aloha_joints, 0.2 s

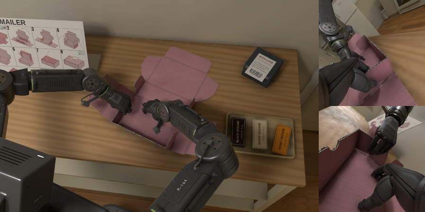R joints 88 21 -124 82 115 -20 -30, 532 -8 14, 1 1 -100, 31 95 1, 71, tips 13 -2 105, 18 80 105, 3 82 105, -11 81 102, -23 82 89. L joints 79 43 -104 92 111 -41 -60, 499 106 40, 9 0 -100, 4 100 0, 0, tips 12 -34 103, 17 -44 105, 4 -46 105, -10 -40 102, -24 -42 92. Torso joints 770. Base. Camera 95 -316 1140, 39 24 -89, 42 -91 -6
[1.380, 0.744, -1.816, 1.606, 1.937, -0.714, -1.055, 0.00, 0.012, -0.034, 0.103, 0.017, -0.044, 0.105, 0.004, -0.046, 0.105, -0.010, -0.040, 0.102, -0.024, -0.042, 0.092, 1.535, 0.372, -2.159, 1.423, 2.002, -0.348, -0.526, 0.88, 0.013, -0.002, 0.105, 0.018, 0.080, 0.105, 0.003, 0.082, 0.105, -0.011, 0.081, 0.102, -0.023, 0.082, 0.089, 0.770, 0.000, 0.000, 0.000]

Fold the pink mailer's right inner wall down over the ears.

[1.344, 0.690, -1.801, 1.501, 2.006, -0.762, -1.113, 0.00, 0.012, -0.042, 0.100, 0.017, -0.039, 0.103, 0.004, -0.041, 0.102, -0.010, -0.040, 0.102, -0.023, -0.042, 0.092, 1.523, 0.367, -2.157, 1.411, 2.005, -0.359, -0.537, 0.88, 0.013, -0.002, 0.105, 0.017, 0.080, 0.105, 0.005, 0.081, 0.106, -0.011, 0.081, 0.102, -0.023, 0.082, 0.089, 0.770, 0.000, 0.000, 0.000]
